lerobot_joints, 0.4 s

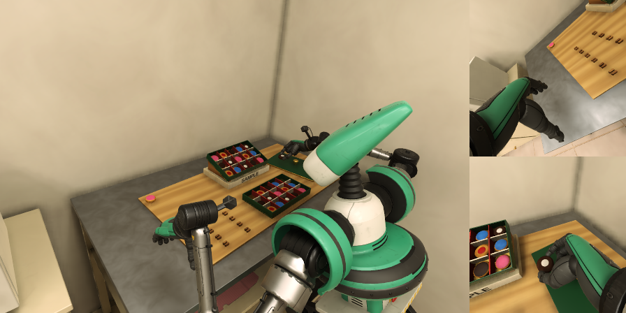R joints 131 87 -108 113 69 -42 85, 625 -334 82, 38 55 -74, 83 -56 2, 23, tips 15 21 124, 15 72 125, 6 45 63, -10 43 56, -22 42 51. L joints 4 54 73 135 85 -115 12, 334 428 141, 0 0 -100, -100 0 0, 96, tips 15 12 123, 21 -106 124, 4 -106 125, -13 -107 122, -28 -104 102. Torso joints 98. Base. Camera -135 685 689, 66 -60 -45, -65 -76 6
{"right_j1.pos": 131.0, "right_j2.pos": 86.5, "right_j3.pos": -108.2, "right_j4.pos": 113.1, "right_j5.pos": 68.9, "right_j6.pos": -42.1, "right_j7.pos": 84.8, "right_grip.pos": 23, "right_thumb_x.pos": 15.4, "right_thumb_y.pos": 20.9, "right_thumb_z.pos": 124.1, "right_index_x.pos": 15.3, "right_index_y.pos": 71.6, "right_index_z.pos": 125.1, "right_middle_x.pos": 6.4, "right_middle_y.pos": 45.2, "right_middle_z.pos": 62.8, "right_ring_x.pos": -10.0, "right_ring_y.pos": 43.1, "right_ring_z.pos": 56.3, "right_little_x.pos": -22.1, "right_little_y.pos": 41.5, "right_little_z.pos": 51.4, "left_j1.pos": 3.7, "left_j2.pos": 54.3, "left_j3.pos": 73.4, "left_j4.pos": 135.2, "left_j5.pos": 85.2, "left_j6.pos": -114.8, "left_j7.pos": 11.7, "left_grip.pos": 100, "left_thumb_x.pos": 15.0, "left_thumb_y.pos": 12.0, "left_thumb_z.pos": 123.1, "left_index_x.pos": 21.1, "left_index_y.pos": -105.7, "left_index_z.pos": 124.2, "left_middle_x.pos": 4.0, "left_middle_y.pos": -106.2, "left_middle_z.pos": 125.3, "left_ring_x.pos": -12.5, "left_ring_y.pos": -106.9, "left_ring_z.pos": 121.5, "left_little_x.pos": -28.1, "left_little_y.pos": -104.4, "left_little_z.pos": 102.2, "t1.pos": 97.8, "forward.pos": 0.0, "left.pos": 0.0, "turn_left.pos": 0.0}

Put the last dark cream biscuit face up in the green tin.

{"right_j1.pos": 128.8, "right_j2.pos": 93.0, "right_j3.pos": -106.0, "right_j4.pos": 127.0, "right_j5.pos": 77.1, "right_j6.pos": -40.4, "right_j7.pos": 73.3, "right_grip.pos": 7, "right_thumb_x.pos": 15.7, "right_thumb_y.pos": 29.5, "right_thumb_z.pos": 122.5, "right_index_x.pos": 15.8, "right_index_y.pos": 64.0, "right_index_z.pos": 124.0, "right_middle_x.pos": 6.4, "right_middle_y.pos": 45.2, "right_middle_z.pos": 63.1, "right_ring_x.pos": -10.0, "right_ring_y.pos": 43.2, "right_ring_z.pos": 56.0, "right_little_x.pos": -21.7, "right_little_y.pos": 41.6, "right_little_z.pos": 52.0, "left_j1.pos": 3.7, "left_j2.pos": 54.2, "left_j3.pos": 73.4, "left_j4.pos": 135.3, "left_j5.pos": 85.2, "left_j6.pos": -114.8, "left_j7.pos": 11.7, "left_grip.pos": 100, "left_thumb_x.pos": 15.0, "left_thumb_y.pos": 12.0, "left_thumb_z.pos": 123.1, "left_index_x.pos": 21.1, "left_index_y.pos": -105.7, "left_index_z.pos": 124.2, "left_middle_x.pos": 4.0, "left_middle_y.pos": -106.2, "left_middle_z.pos": 125.3, "left_ring_x.pos": -12.5, "left_ring_y.pos": -106.9, "left_ring_z.pos": 121.5, "left_little_x.pos": -28.1, "left_little_y.pos": -104.4, "left_little_z.pos": 102.2, "t1.pos": 97.8, "forward.pos": 0.0, "left.pos": 0.0, "turn_left.pos": 0.0}
